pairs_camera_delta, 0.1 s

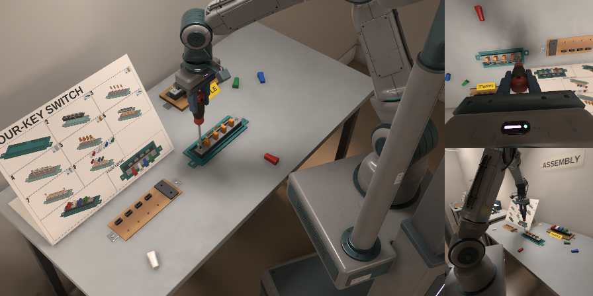R -58 -111 1265, -1 67 74, -66 55 -50, 31. Base. Camera 1076, 1 -67 -75

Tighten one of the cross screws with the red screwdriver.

position x=+0 y=+2 z=+3 rotation rx=-0.2 ry=+21.4 rz=+23.1 grip=-9
